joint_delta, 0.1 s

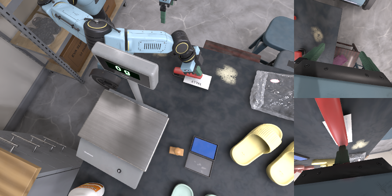R joints 101 25 -116 54 -88 49 -146, 717 -252 856, 57 0 -82, 0 100 0, 0. L joints 101 6 -87 73 99 -97 68, 476 -19 930, 0 0 -100, 0 100 0, 110. Torso joints 132. Camera 651 -640 1526, -17 27 -95, 93 36 -7

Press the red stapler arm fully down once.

R489500496502492488508500
